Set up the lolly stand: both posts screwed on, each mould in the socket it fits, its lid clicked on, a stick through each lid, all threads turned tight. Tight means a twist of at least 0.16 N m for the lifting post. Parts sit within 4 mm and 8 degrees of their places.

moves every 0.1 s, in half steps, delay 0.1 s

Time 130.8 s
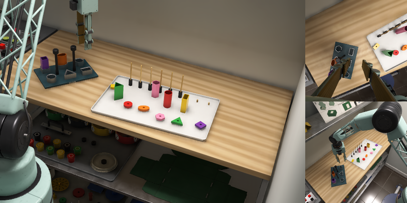C535 R438731686499600501557501418052e421579590

R597506453498492499500
R596504454497492496500
R595506456497492496500
R596506454499492497500
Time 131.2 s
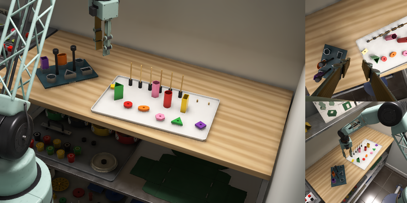C535 R459732676499600501562501422052e432577585

R596508454499492497500
R595508454499492497500
R594508454497492496500
R596508454497492496500
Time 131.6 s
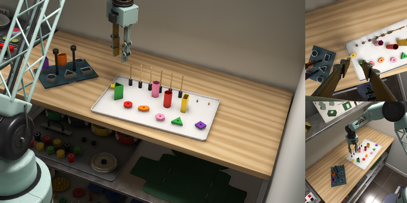C535 R480734666499600501567502426052e443576580

R595508456499492497500
R596510454499492497500
R595510454499492497500
R594514455499492497500
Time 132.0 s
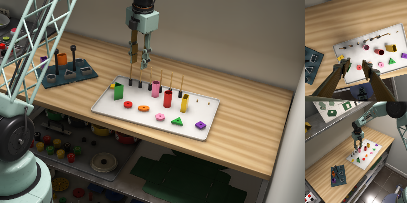C535 R501735656499600501572502430052e455578576

R594518455499492497500
R591524456499492497500
R581534463500492496500
R567542470500494496500
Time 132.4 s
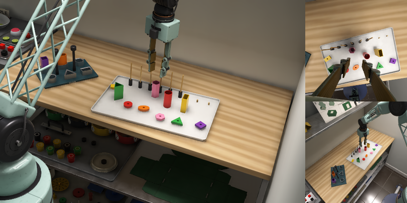C535 R521739646498600501576502435052e467581572

R547548480
R529546489497498496500
R511536494
R503526499
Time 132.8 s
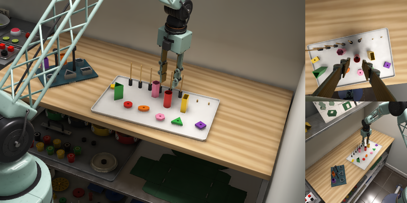C535 R533749641498600500578501438052e476587573

R500512500
R499504502501500498500
hold
hold
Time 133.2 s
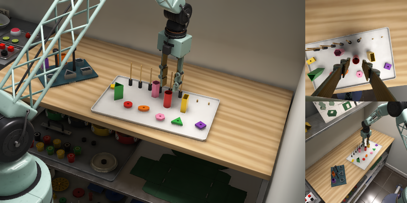C535 R533752641500600500578500438052e477589574

R500522500
R500542500
R499556502
R500552500
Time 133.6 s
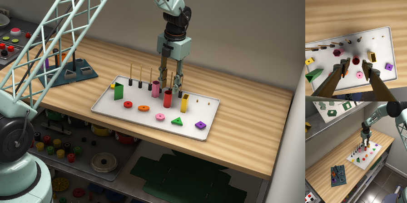C535 R533757641500600500578500438052e478591576

R500538500
R500524500
R500508500
hold
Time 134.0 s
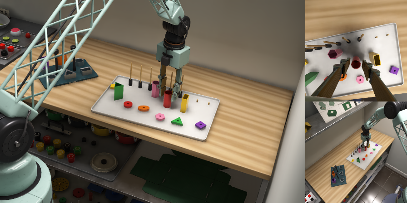C535 R533766641500600500578500438052e481595579

hold
R500500500500500500460
R500500500500500500460
R500500500500500500460
hold
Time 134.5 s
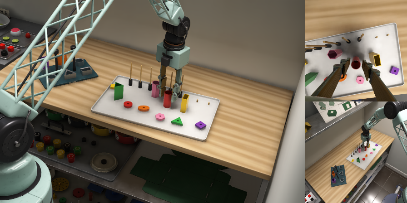C535 R533766641500600500578500438051e481596579

R499500502500500500460
hold
R500500500
hold
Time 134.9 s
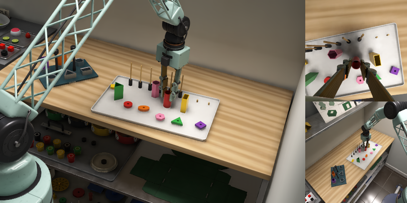C535 R533766641500600500578500438034e481596579

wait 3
R499476502
R493448501
R471426506500496500500
R446424512500494500500
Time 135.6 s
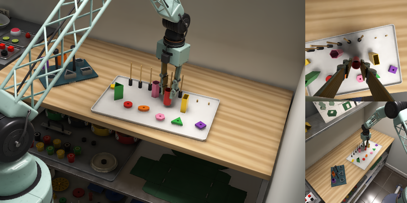C535 R533760642500600500578500438034e479592577

R424432517498492499500
R411444520497488501500
R403460523498488504500
R398470521498488504500
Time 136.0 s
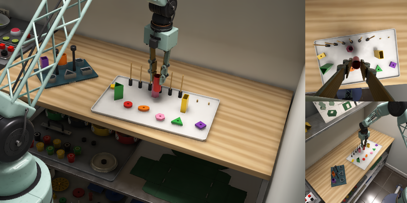C535 R517746645502600501582499443034e465581574

R395476522498488504500
R394482523498488504500
R395486526500488504500
R393490525500488504500
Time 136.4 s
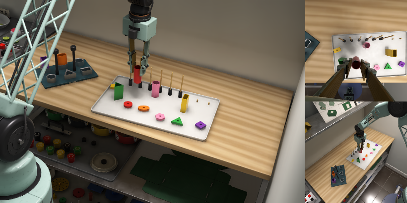C535 R492739650502600500588499452034e448574574

R393490525500488504500
R392492527500488504500
R394494528500488504500
R393496530498490504500
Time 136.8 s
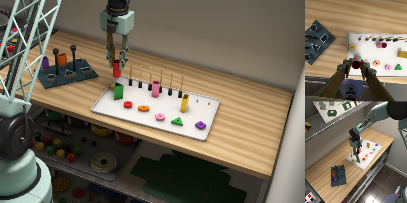C535 R472737655501600500591499459034e438572575

R393496530499490502500
R393496530501488503500
R393496530500488504500
R393498530500488504500
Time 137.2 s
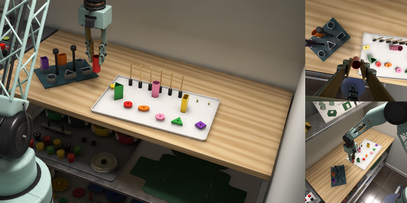C535 R448736662502600500594498467034e425571578

R395502531500488504500
R395504531501488503500
R396506533503488504500
R396510533503488504500
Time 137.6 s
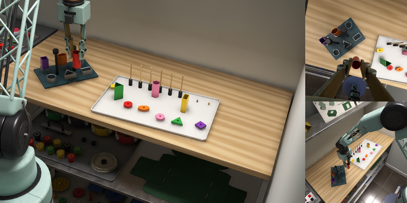C535 R425736668502600499597498475034e413572582

R404518530500490504500
R417526527500492504500
R434532524501492503500
R449538518503494504500
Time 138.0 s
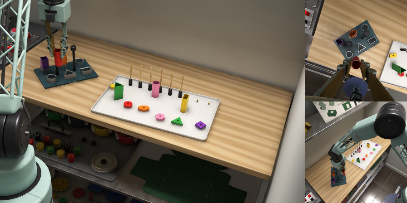C535 R405739674501600499599498483034e403575587

R467542513
R481538507
R492530503
R498520504
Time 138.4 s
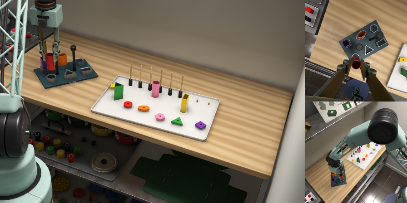C535 R396748677500600500599499486034e398580593

hold
hold
R501500498
hold
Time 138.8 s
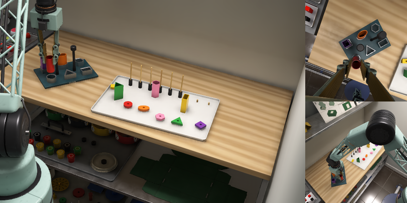C535 R396750677500600500599500485034e398581594

hold
hold
R500514500
R500528500
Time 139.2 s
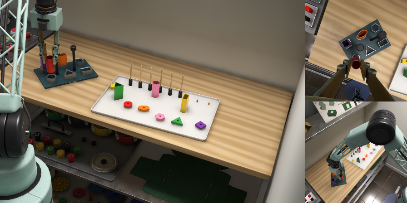C535 R396750677500600501599500485034e399581594

R501536503
R500534500
R500534500
R500536500
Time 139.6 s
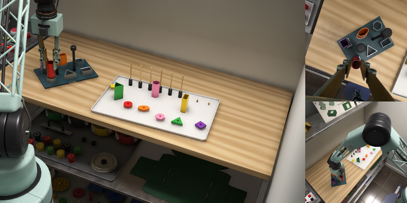C535 R396758677500600500599500485034e398585598

R500532500
R500522500
hold
hold
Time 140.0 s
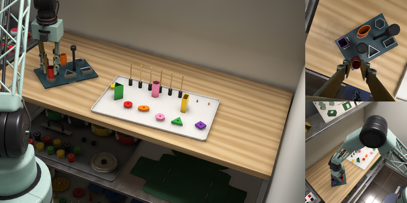C535 R396764677500600500599500485034e398588602

R500502500500500500511
hold
hold
hold
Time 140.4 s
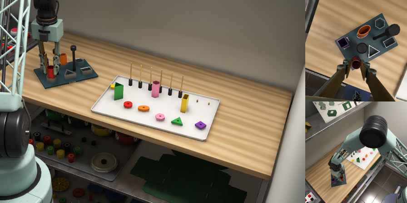C535 R396764677500600500599500485038e398588602

hold
hold
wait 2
R501472498
R504442500
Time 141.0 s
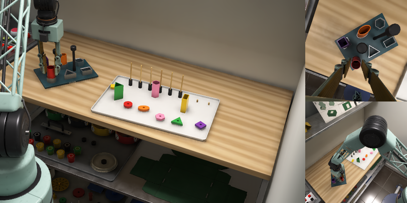C535 R396764677500600500599500485046e398589602

R517414497
R536412495498500499504
R565424488
R589444484499498502500
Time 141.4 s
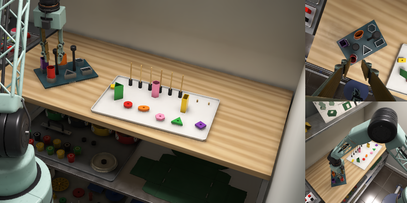C535 R402746676500600501599500485046e401580593

R603466482499496502500
R608472482498496499500
R610480483
R611484484499496497500
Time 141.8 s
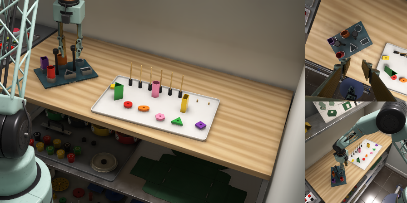C535 R424738673499600501599501488050e413574585

R611486484499496497500
R611488484499496497500
R611494485497496496500
R610498487497496496500
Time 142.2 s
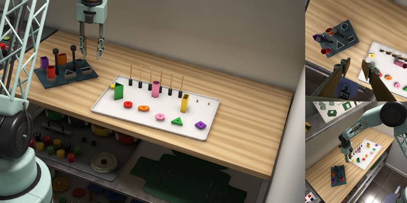C535 R448735669498600501600502491050e425573582

R611502490500496496500
R612504486500496496500
R612504486
R611506485499496497500
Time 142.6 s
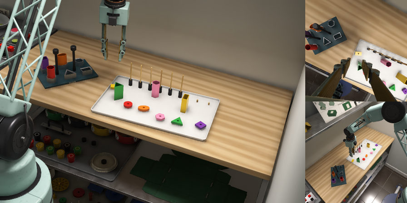C535 R472735667499600500600501494050e438576581

R609506485
R611510484500496496500
R611516485500496496500
R609522485502496496500
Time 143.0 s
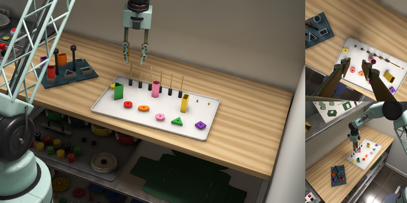C535 R496736663498600500600502497050e451580581

R597532486
R582546490500498496500
R558552494
R535552496
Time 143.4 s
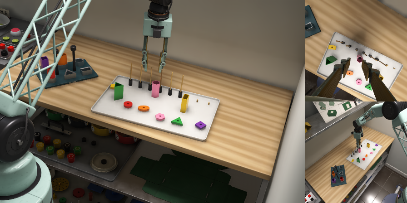C535 R516744661498600500600502499050e465587582

R515540496
R504528500
R500514500
hold
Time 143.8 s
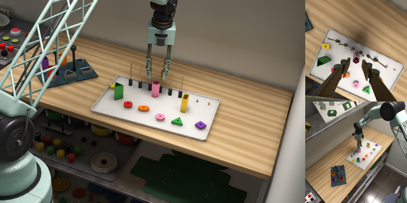C535 R520752660499600500600501499050e469592585

hold
hold
R500522500
R500544500
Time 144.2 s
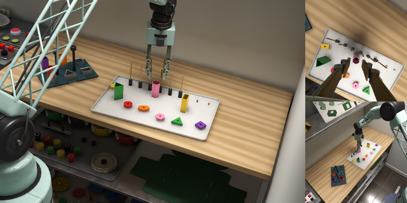C535 R520752661500600500600500499050e469592585

R500556500
R500550500
R500538500
R500526500
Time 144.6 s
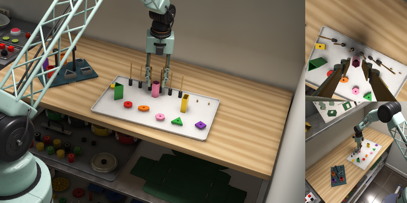C535 R520764660500600500600500499050e471598589

R498510499
hold
hold
R502498501500500500460
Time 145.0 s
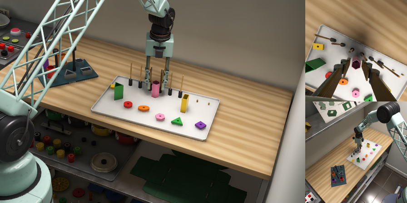C535 R519766660500600500600500499050e472599590

R502500501500500500460
R500500500500500500460
R500500500500500500460
R500500500500500500466
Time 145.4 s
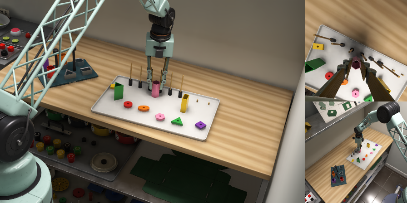C535 R520766661500600500600500499033e472599590

hold
hold
hold
R498476499
R494448499
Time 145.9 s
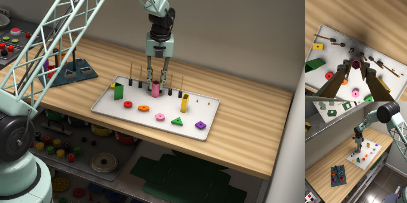C535 R520766661500600500600500499033e472599590

R472426494
R451424492
R427428495
R412442503
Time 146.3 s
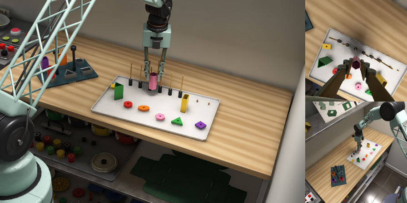C535 R514752659501600501600499499033e465590584

R406462518
R402474529
R402488540
R402496549
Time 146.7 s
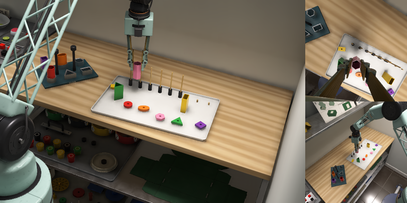C535 R494742662502600500600498499033e452581582

R406502555
R410506560
R414508566
R419508570
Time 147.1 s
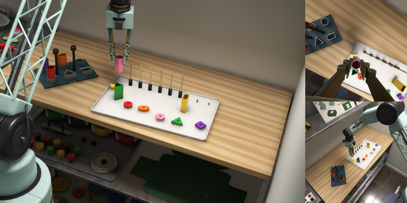C535 R474742674501600499600499499033e440583589

R421504574
R423504575
R423504575
R423502575
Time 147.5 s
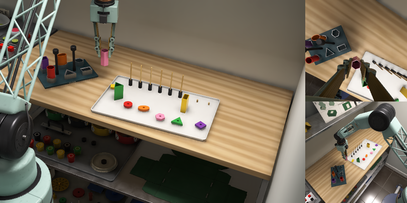C535 R456743689501600499600499499033e431589598

R421502574
R423502570
R427504565
R434504562
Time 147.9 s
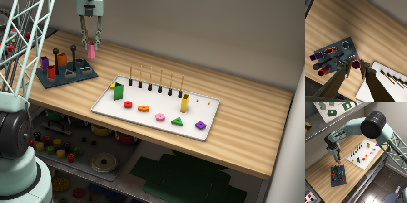C535 R439743705501600498600499499033e422596607

R444508553
R454512542
R468520531
R477526520
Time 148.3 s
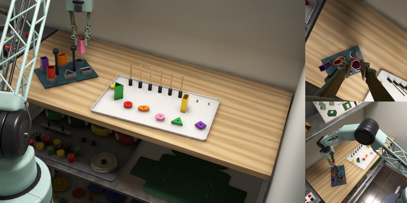C535 R426745717501600499600499499033e415604614

R489526510
R498520504
hold
R501504498
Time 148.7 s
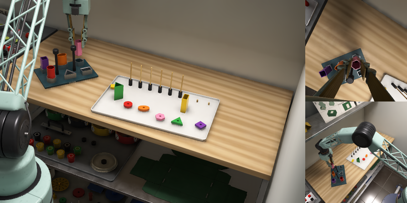C535 R423750720500600500600500499033e413608617

hold
R500500500
R500502500
R500516500
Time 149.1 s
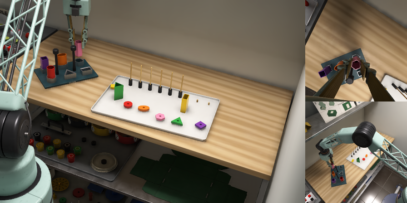C535 R423750719500600500600500499033e414608617

R500532500
R499538502
R500534500
R500532500
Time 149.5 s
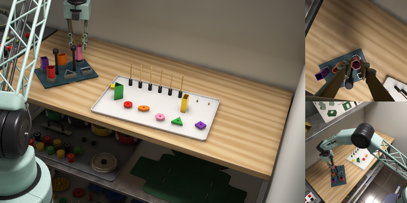C535 R423757719500600499600500499033e414610619

R500532500
R500528500
R500520500
R500510500
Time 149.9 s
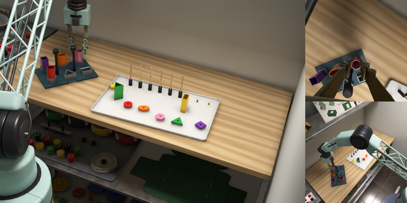C535 R423763719500600500600500499033e414614621

hold
hold
R500500500502500501511
hold
hold
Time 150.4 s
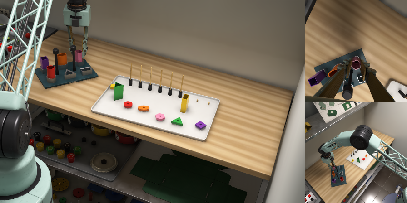C535 R423764719500600500600500499033e414614621

hold
hold
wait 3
R500476500
R501448498
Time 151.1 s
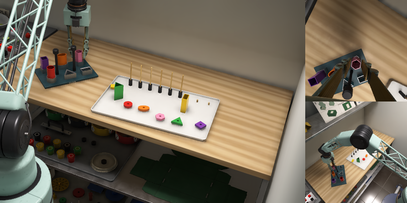C535 R423764719500600500600500499044e414613621

R498418490
R497408479
R496408456
R500418438498504499511
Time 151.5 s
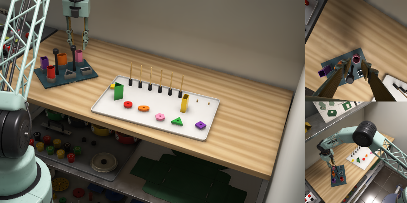C535 R422749717500600501600500499044e413604615

R516438424497514501500
R534456417497526501500
R554476417496536500500
R565490418495540502500
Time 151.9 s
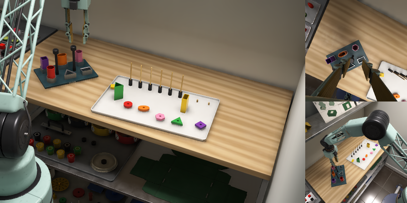C535 R426734702500600502599500489055e415587600

R576500423495542502500
R579504426496542500500
R578510428496542500500
R578514428496542498500
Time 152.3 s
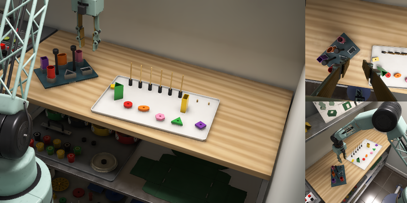C535 R441733685500600502591501459055e423579590

R580516427496542498500
R578516428498542499500
R575520429498542499500
R572526430496540498500
